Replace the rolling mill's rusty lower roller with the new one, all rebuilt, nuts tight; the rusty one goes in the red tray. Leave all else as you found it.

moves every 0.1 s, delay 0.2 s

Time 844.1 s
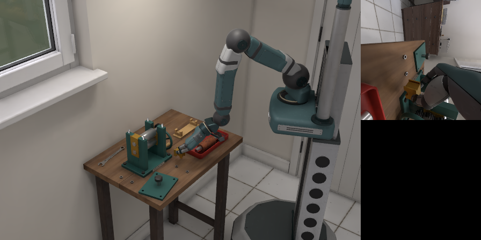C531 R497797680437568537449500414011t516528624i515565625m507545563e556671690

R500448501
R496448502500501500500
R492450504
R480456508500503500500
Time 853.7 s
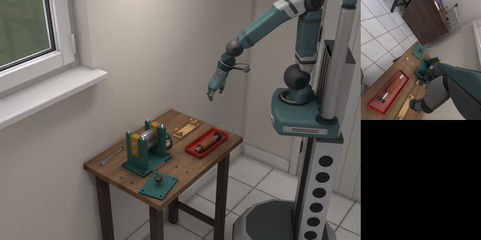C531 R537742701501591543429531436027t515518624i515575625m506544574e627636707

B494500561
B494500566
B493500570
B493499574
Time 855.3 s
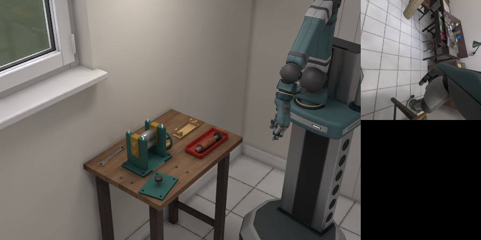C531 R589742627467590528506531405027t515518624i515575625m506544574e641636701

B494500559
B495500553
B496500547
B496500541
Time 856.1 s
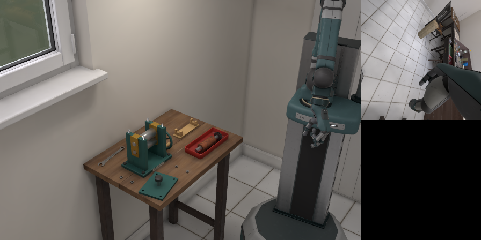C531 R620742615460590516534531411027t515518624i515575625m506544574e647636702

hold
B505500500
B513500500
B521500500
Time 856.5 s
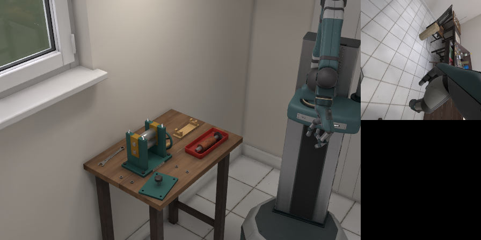C531 R622742615460590515537531412027t515518624i515575625m506544574e647636702

B527500501
B534500501
B541500501
B547500501
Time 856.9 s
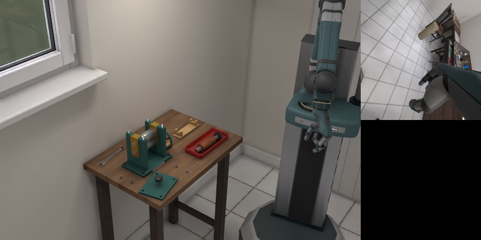C531 R618742606460590515536531412027t515518624i515575625m506544574e644636695

B552500501
B557500500
B561500500
B565500500
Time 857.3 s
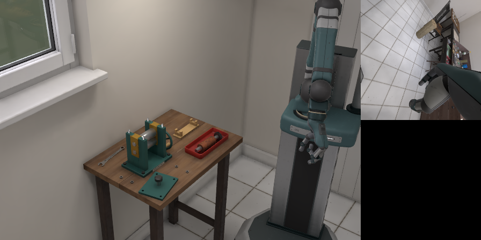C531 R609742587460590515537531412027t515518624i515575625m506544574e635636677

B568500500
B570500500
B572500500
B572500500
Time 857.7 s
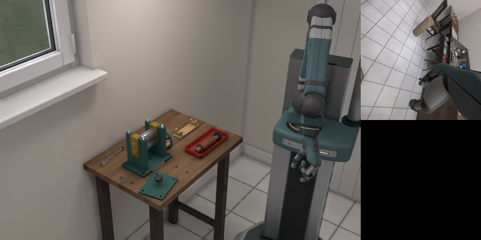C531 R596742561460590515536531412027t515518624i515575625m506544574e623636652

B571500500
B571500500
B569500500
B567500500
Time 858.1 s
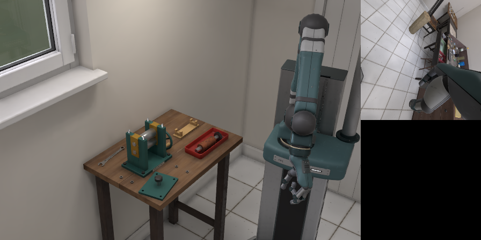C531 R582742533460590515537531412027t515518624i515575625m506544574e609636624

B563500501
B559500501
B554500500
B549500500
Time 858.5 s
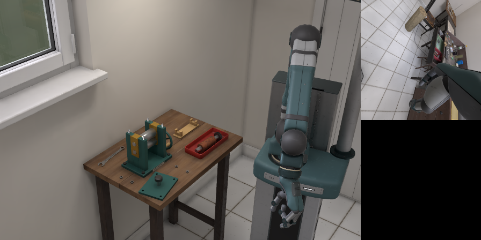C531 R569742508460590515537531412027t515518624i515575625m506544574e596636598

B544500500
B538500500
B531500500
B523500500
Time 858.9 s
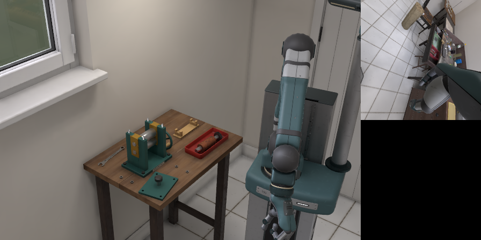C531 R560742489460590515537531412027t515518624i515575625m506544574e586636579

B516500500
B509500500
B503500498
B500500494
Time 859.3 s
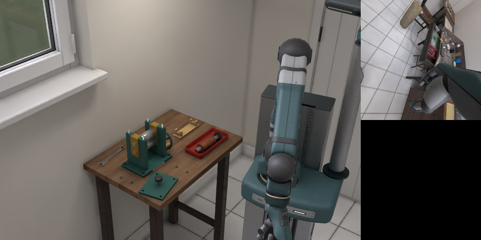C531 R556742481460590515537531412027t515518624i515575625m506544574e581636569

B500500488
B500500482
B500500476
R499500501 B500500470
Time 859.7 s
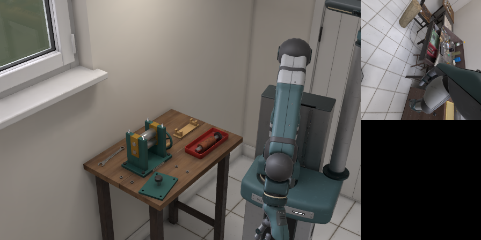C531 R554742481460590516535531411027t515518624i515575625m506544574e581636568

R499500501500501500500 B500500465
B500500460
B500500454
B500500449
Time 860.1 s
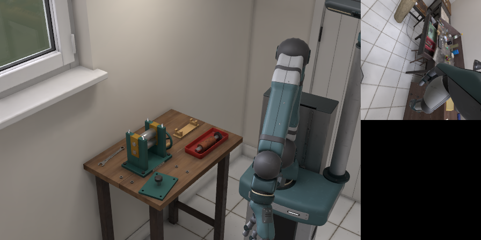C531 R545742485462590520526531408027t515518624i515575625m506544574e580636569

B500500444
B500500440
B500500435
B500500432
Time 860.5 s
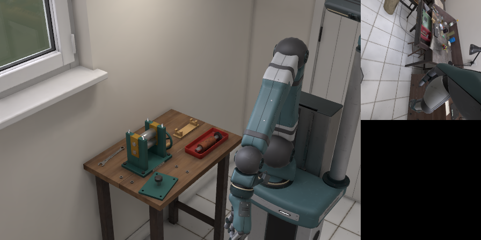C531 R531742493466590526511531405027t515518624i515575625m506544574e579636570

B500500428
B500500425
R499500501 B500500422
B500500420
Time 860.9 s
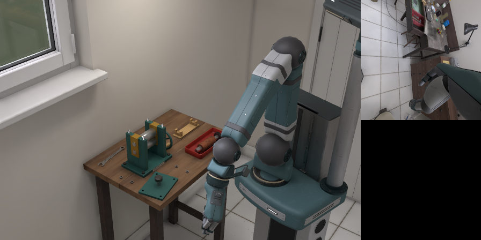C531 R514742506472590532491531405027t515518624i515575625m506544574e577636572

B500500418
B500500417
B500500415
B500500414
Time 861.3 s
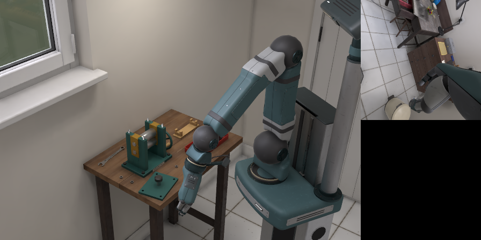C531 R498742526481590538468531410027t515518624i515575625m506544574e576636574

B500500414
B500500415
B500500415
B500500416
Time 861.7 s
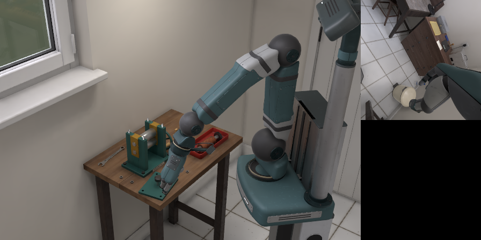C531 R488742551491590542446531422027t515518624i515575625m506544574e575636577

B500500418
B500500420
B500500422
B500500425
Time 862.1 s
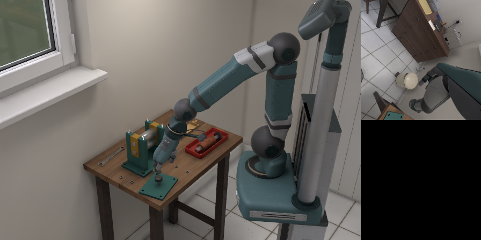C531 R484742576502590543428531438027t515518624i515575625m506544574e575636580

B500500430
B500500433
B500500436
R500500500 B500500440
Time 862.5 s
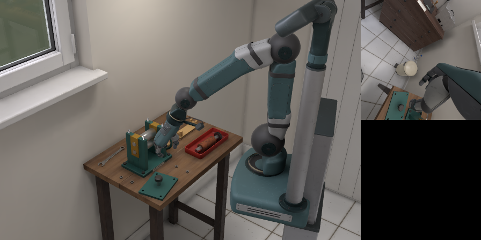C531 R486742599511590541416531455027t515518624i515575625m506544574e576636582

B500499445
B500499450
B500499455
B500499461
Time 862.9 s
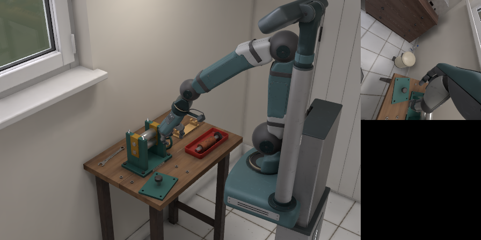C531 R492742616518590539410531471027t515518624i515575625m506544574e577636584

B500499467
B500499472
B500499478
R500499499 B499499484
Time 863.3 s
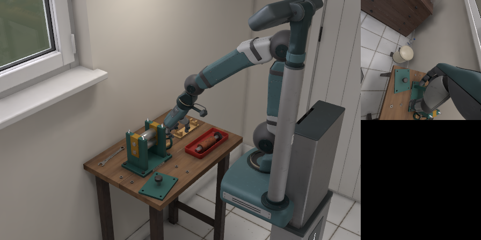C531 R496742627523590536407531481027t515518624i515575625m506544574e578636586

B499499490
R500500499
hold
hold
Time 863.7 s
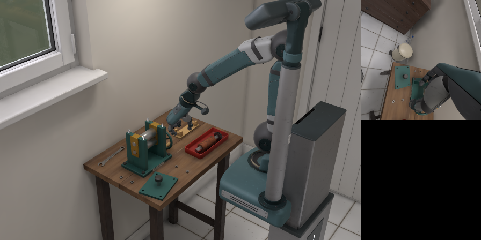C531 R499742630524590535406531485027t515518624i515575625m506544574e578636586

hold
B500500500
hold
hold
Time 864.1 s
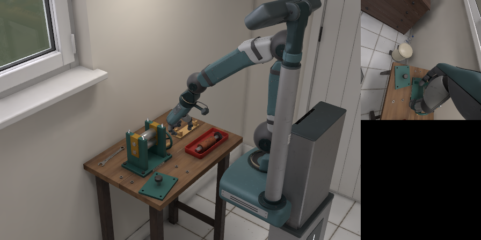C531 R499742630524590535406531485027t515518624i515575625m506544574e578636586

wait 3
Rt500498501i500504501m500500503
Rt500489502i502510502m499503519
Rt500480501i505521501m498522541
Rt501476499i506522499m498547546
Rt500480497i504516498m500558531
Ri504511498m502538511
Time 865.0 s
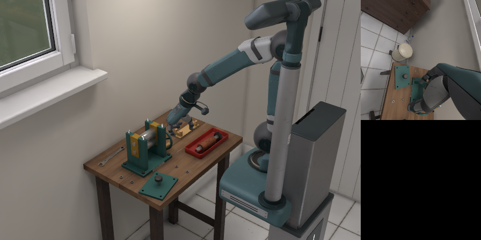C531 R499742630524590535406531485044t515508626i517587627m505546595e578636586

Rm502522501
hold
Ri501501500
hold
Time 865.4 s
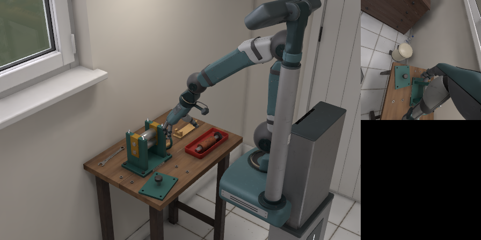C531 R499742630524590535406531485096t515488623i523605625m506601626e578636586

Rt500502501i501498501m500499500
R497504501500502501500t500517502i500486501m500488500
R493511502499505504500
R489519503498509506500i500490499m500490499
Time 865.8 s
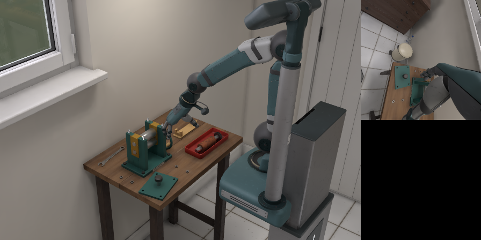C531 R499742630524590535406531485096t515488623i524605624m506606626e578636586

R485525504497513508500t500508499i500491499m501489499
R483528504496514510500t500509500i500489500m501489500
R482529504496514511500t500510499i500489500m500488500
R482529504496514511500t500505500i500495500m500495500
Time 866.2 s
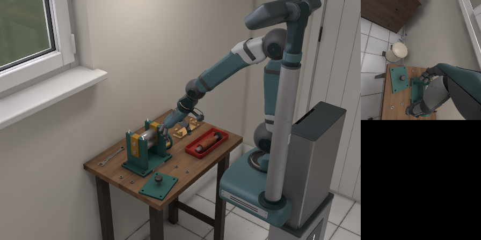C531 R494750631521593529403523497070t515505625i524589625m506592625e571636590

R482530505496514511500t500503500i500497500m500495500
R481531505495514512500t500502500i500498500m500498500
R482531504495514512500t501511499i500493500m500494499
R483536504495512512500t500505500i500497500m500497500
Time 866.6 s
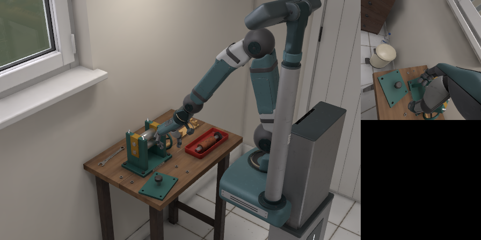C531 R486763633511597520402508517052t515513624i524580625m507582625e557639597

R485544504495511511500t501512498i500494499m500493498
R488549503496508508500t500495500i500503500m500501500
R492551502497505506500i500504500
R496544501499503503500
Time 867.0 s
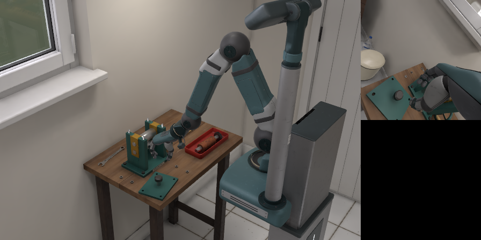C531 R478779634498599511407494535039t515521624i524574625m507576625e538647606

R499533500
R500520500500501501500
hold
hold
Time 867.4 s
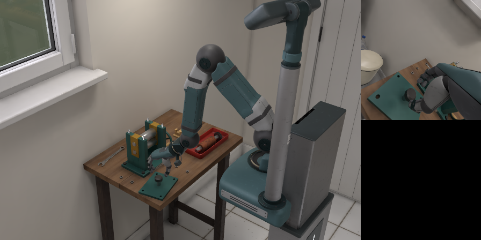C531 R476797635493599508409490540047t515516624i524578625m507578625e522661615

hold
R500500500
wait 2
R500510500t500501500
R500519500t500508500i500497500m500497500
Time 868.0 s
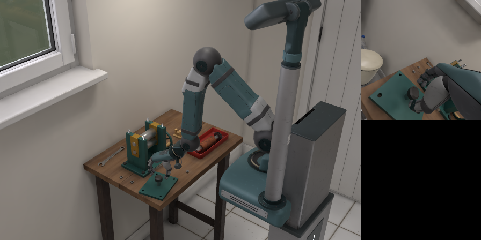C531 R475799635492599508409490541048t515515624i524578625m507578625e520663616

R500522500t500503500
R500520500500499500500t500509499i500495500m500496500
R500512500t500499500i501500500m500501500
R500504500500500500500i501500500m500500501
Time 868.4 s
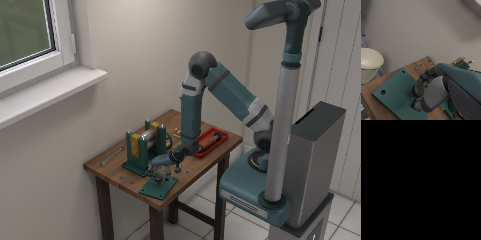C531 R475806635493599508409490541041t515520624i524576625m507576625e516668618

Rt500496501i500501501
Ri499500500
Rt500505500i499494500m500494500
Rt500512500i500487500m500487500
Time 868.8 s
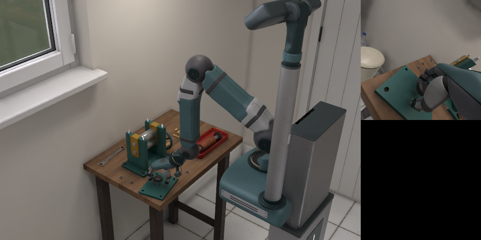C531 R475809635493599509409490540041t515519624i524575626m507575626e514671619

Rt500512500m500487500
Rt500511500i500491500m500492500
Rt500504500i500498500m500494500
Rt500503500i500499499m500496499
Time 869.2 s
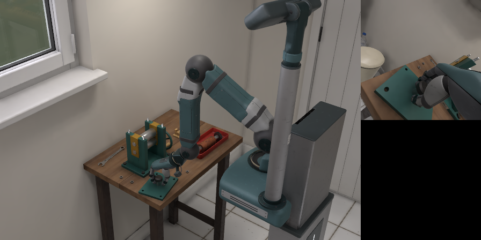C531 R475809635493599509409490540020t515529624i524565626m507563626e514671619

Rt500503499i499495499
Rt501512496i499490497m499493496
Rt502519492i498487496m499490494
Rt502517493i498489496m499490495
Rt501517494i498489497m500490496
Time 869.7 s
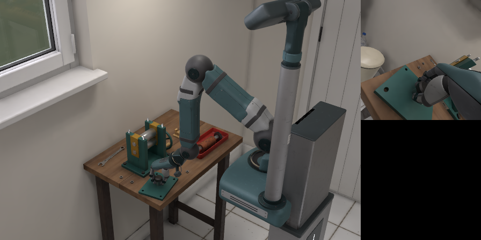C531 R475809635493599509409490540013t515534624i524562626m506561626e513671619

Rt501520492i498488496m500489495
Rt502522491i498487496m500488495
Rt502521492
Rt501520492m499489495
Rt501519493i497488496m499490496
R500495499t501518494i497489497
R500492499t501517494m499491496
R500488499t501517494i498490497
